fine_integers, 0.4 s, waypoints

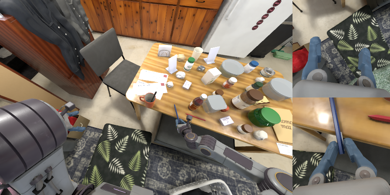R 434 -161 14, 69 21 -69, 34 -94 4, 9. L 258 351 215, 35 -13 -93, -68 -72 -15, 72. Base. Camera 222 15 672, 45 11 -89, 24 -97 0
43444,-16107,1425,-27620,-5060,-11874,948,25787,35136,21532,-28374,11808,-5959,7200,0,0,0

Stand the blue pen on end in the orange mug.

48890,-11219,10266,-26822,-12746,-12132,0,25797,35135,21533,-28374,11807,-5960,7200,1,-3,0
